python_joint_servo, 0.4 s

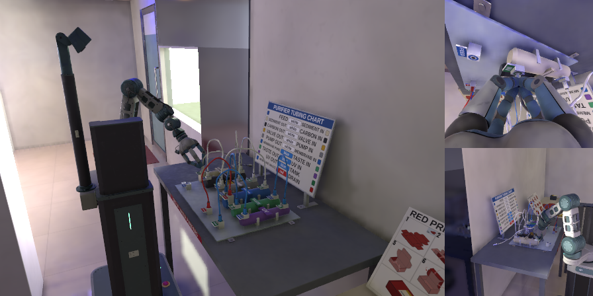R joints 27 93 6 134 16 2 -21, -91 -401 111, -55 -38 -75, -11 -85 51, 4, tips 0 -10 159, 9 0 160, 0 14 157, -13 0 158. Torso joints 573. Base. Camera -1597 119 728, 87 -37 -32, -40 -92 -2
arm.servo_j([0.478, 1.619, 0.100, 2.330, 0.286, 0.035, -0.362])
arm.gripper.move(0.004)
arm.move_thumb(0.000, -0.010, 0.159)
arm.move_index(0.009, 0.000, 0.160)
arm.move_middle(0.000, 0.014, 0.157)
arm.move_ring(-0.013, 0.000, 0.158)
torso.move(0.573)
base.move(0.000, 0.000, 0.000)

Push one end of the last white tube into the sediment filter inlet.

arm.servo_j([0.483, 1.616, 0.120, 2.332, 0.283, 0.026, -0.358])
arm.gripper.move(0.000)
arm.move_thumb(0.000, 0.000, 0.154)
arm.move_index(-0.004, 0.000, 0.153)
arm.move_middle(0.000, 0.005, 0.153)
arm.move_ring(-0.005, 0.000, 0.154)
